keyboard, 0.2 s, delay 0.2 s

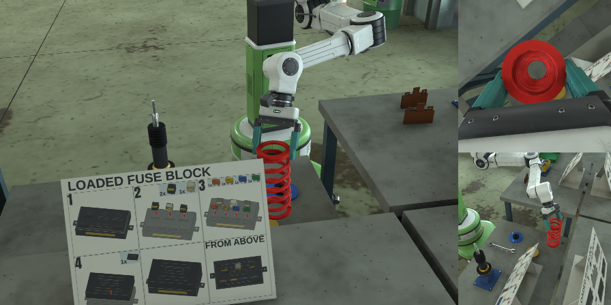R 93 696 1121, -15 89 -44, -94 1 34, 88. Base. Camera 1079, -2 53 85, 100 4 0

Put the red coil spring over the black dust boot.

> a16 r43 w15 e3 x9
